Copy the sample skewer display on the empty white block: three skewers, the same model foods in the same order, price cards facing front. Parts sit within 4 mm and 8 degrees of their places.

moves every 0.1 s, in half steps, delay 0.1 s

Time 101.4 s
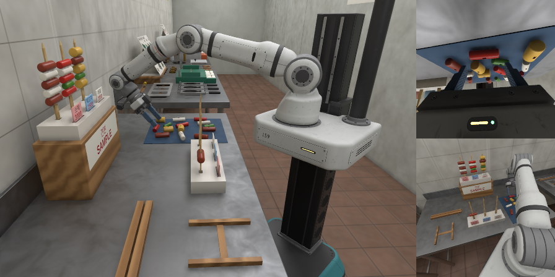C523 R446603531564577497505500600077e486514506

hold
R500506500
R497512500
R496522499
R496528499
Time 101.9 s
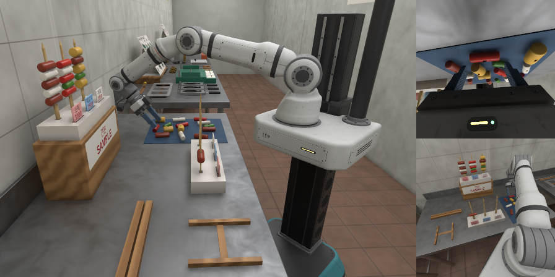C523 R446605531564577497505500600077e486515506

R497526500
R500518500
hold
hold
hold
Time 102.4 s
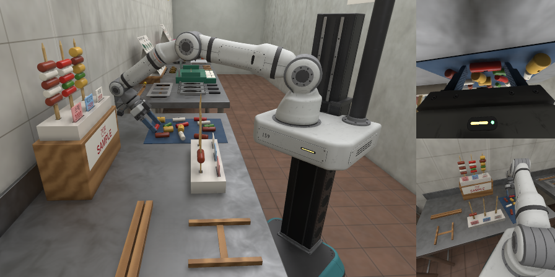C523 R445610531564577497505500600077e485519506

R500500500500500500479
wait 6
R500500500500500500492
hold
hold
hold
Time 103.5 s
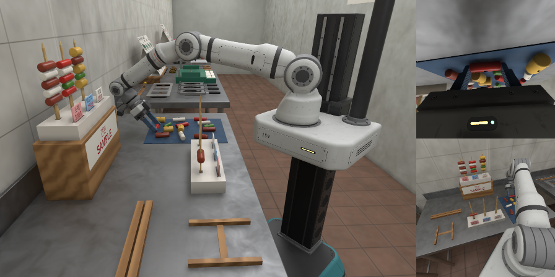C523 R445610531564577497505500600061e485519506

hold
R500490500
R501476498
R506458492
R510446480
R520440460
R529438442500498500500
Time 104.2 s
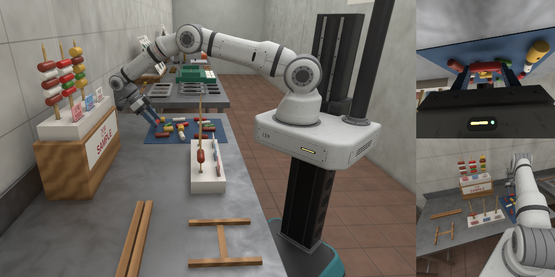C523 R446602529564577497505500600061e486511505

R538440428
R542446419498498499500
R545448416500496497500
R546448414
R546446414498498499500
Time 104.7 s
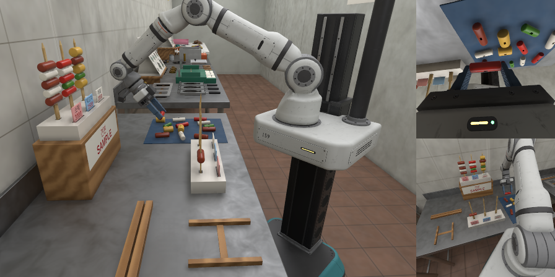C523 R456587510564577499502500600061e493488494

R543448414498498499500
R543448414500496500500
R544448413
R546446414498498499500
R544448416498498499500
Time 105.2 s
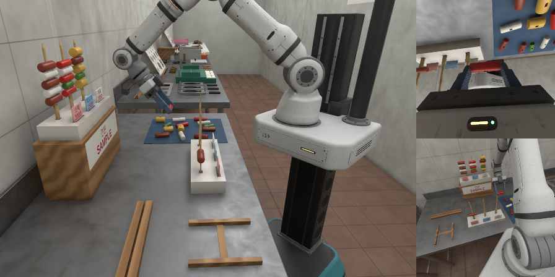C523 R468573487564577501499499600061e504470480

R543448414498496499500
R543448414
R545446416498498499500
R543448417498498499500
R540452422500498500500
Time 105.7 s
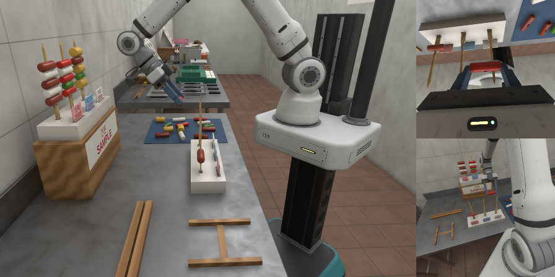C523 R480559464564577502496500600061e517457469

R535458431500498500500
R525468451498498499500
R516482469
R505492486
R501496496
